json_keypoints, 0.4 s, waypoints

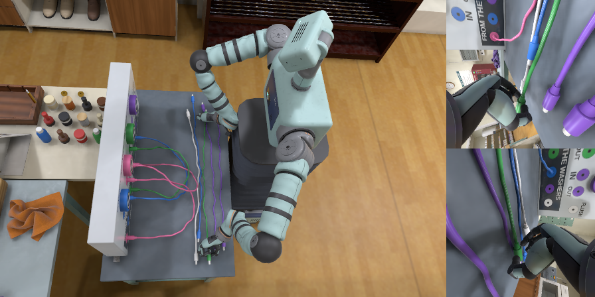R 289 -165 15, 1 -66 -75, 100 2 0, 14, tips 14 21 90, 14 58 91, 5 37 63. L 294 495 29, -3 66 -75, -100 -5 0, 5, tips 15 -26 90, 15 -50 91, 6 -38 53. Base. Camera 413 653 1382, -13 -42 -90, -99 5 12
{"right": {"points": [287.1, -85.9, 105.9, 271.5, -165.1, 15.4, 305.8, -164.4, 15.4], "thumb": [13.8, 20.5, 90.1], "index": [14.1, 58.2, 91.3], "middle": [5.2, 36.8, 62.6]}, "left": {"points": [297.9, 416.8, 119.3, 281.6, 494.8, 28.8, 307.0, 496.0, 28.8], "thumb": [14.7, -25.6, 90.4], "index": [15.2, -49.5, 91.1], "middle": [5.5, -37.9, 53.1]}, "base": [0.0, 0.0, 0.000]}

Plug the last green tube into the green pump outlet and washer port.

{"right": {"points": [285.4, -88.4, 99.1, 275.6, -167.8, 8.7, 301.2, -166.9, 8.8], "thumb": [14.8, 25.4, 90.2], "index": [14.8, 49.8, 91.4], "middle": [5.2, 36.7, 62.4]}, "left": {"points": [297.3, 416.6, 119.7, 284.7, 494.8, 29.0, 304.7, 495.4, 29.0], "thumb": [15.0, -30.9, 88.1], "index": [16.1, -44.9, 88.7], "middle": [5.6, -38.0, 53.0]}, "base": [0.1, -0.2, 0.000]}
